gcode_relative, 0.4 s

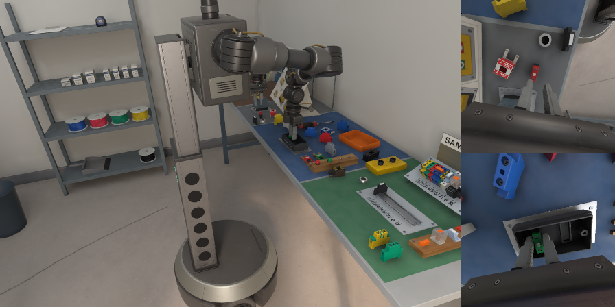R 398 28 35, 0 0 -100, 0 -100 0, 20. L 360 404 89, 0 0 -100, -99 11 0, 21. Base. Camera -192 -1201 698, 19 86 -48, 96 -26 -8

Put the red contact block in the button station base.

T1 G91 G1 X2.3 Y-2.9 Z35.3 A0.0 B0.0 C-0.5 S59.7
T2 G91 G1 X8.2 Y-5.1 Z-8.4
